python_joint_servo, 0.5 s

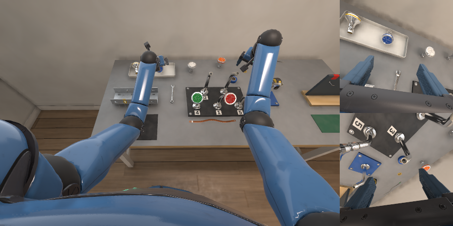R joints 3 52 70 -4 -96 22, 776 -272 298, 45 -9 -89, 43 90 12, 94. L joints -1 38 76 -2 -67 -160, 799 213 230, 73 2 -68, 24 -94 23, 94. Torso joints 686. Base. Camera 99 13 799, 54 10 -84, 19 -98 0
right.servo_j([0.059, 0.916, 1.220, -0.066, -1.668, 0.390])
right.gripper.move(0.094)
left.servo_j([-0.011, 0.660, 1.335, -0.026, -1.176, -2.787])
left.gripper.move(0.094)
torso.move(0.686)
base.move(0.000, 0.000, 0.000)

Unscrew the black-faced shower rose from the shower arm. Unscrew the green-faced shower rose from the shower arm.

right.servo_j([0.140, 0.813, 1.378, 0.056, -1.692, 0.765])
left.servo_j([-0.079, 0.582, 1.525, -0.055, -1.296, -2.810])
base.move(0.000, 0.000, 0.001)
